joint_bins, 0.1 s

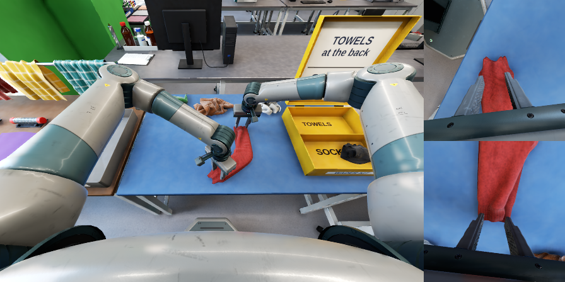R joints 89 31 -113 94 -105 62 -110, 674 -171 42, 21 0 -98, 1 100 0, 46. L joints 86 8 -112 121 -107 73 -114, 389 -32 39, 0 0 -100, 77 63 0, 46. Torso joints 739. Base. Head 0 54. Camera 130 -1 653, 58 0 -82, 0 -100 0

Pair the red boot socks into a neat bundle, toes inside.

130 129 130 129 131 131 129 92 129 129 130 129 130 130 137 92 128 128 128 128 128 128
